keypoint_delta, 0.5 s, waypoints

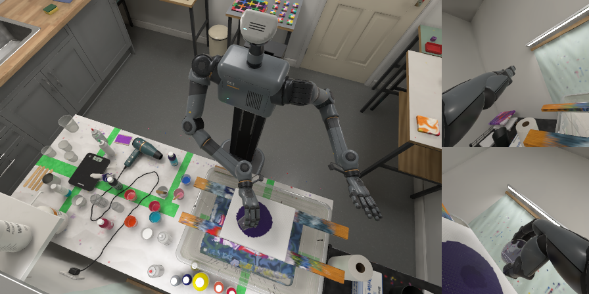R 141 1030 178, -5 65 -76, 19 -74 -65, 47, tips 17 12 124, 26 75 125, 6 76 125, -15 73 121. L 576 1009 224, -15 67 -73, -30 67 67, 28, tips 58 -103 74, 33 -143 97, 6 -153 101, -22 -144 97. Base. Camera 1365, 1 89 46, 100 -1 0

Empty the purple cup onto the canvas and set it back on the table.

R435480467621504550577547550t501513499i499493499m500495499r500499500 L500500500498503503501497497i500500500r500500499 B500500500
